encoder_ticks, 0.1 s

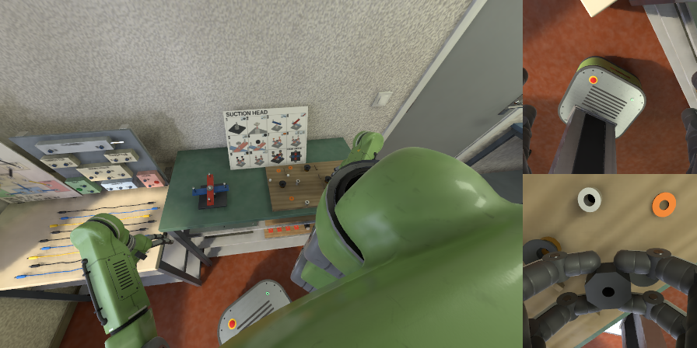R joints 67 -3 74 32 135 126 -131, 264 -630 65, 0 -1 -100, -94 -33 0, 9, tips 18 -14 130, 18 11 129, -18 11 129, -18 -11 130. L joints -1 -33 79 64 124 142 -116, 435 190 70, 0 0 -100, 48 -88 0, 126, tips 18 74 147, 18 -74 147, -18 -74 147, -18 74 147. Torso joints 746. Base. Head -35 52. Camera 94 -44 736, 51 -35 -79, -57 -82 0
2809,2009,2884,2407,3589,3481,560,9,18,-14,130,18,11,129,-18,11,129,-18,-11,130,2035,1674,2951,2771,3463,3666,730,126,18,74,147,18,-74,147,-18,-74,147,-18,74,147,746,0,0,2048,1651,2636

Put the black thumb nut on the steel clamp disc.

2742,1907,2960,2450,3563,3524,555,0,18,-9,127,18,2,125,-18,3,125,-18,-2,125,2035,1673,2951,2772,3464,3665,730,126,18,74,147,18,-74,147,-18,-74,147,-18,74,147,746,0,0,2048,1651,2636
